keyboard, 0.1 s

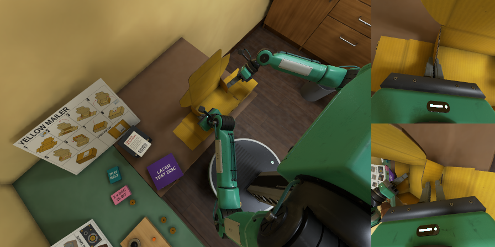R 188 842 476, -68 66 -30, 30 64 71, 13. L 29 865 304, -44 79 43, 70 0 72, 3. Base. Camera 1694, -5 95 30, 100 6 0

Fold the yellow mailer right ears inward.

R> a13 s8 i4 e2 l1 L> x3
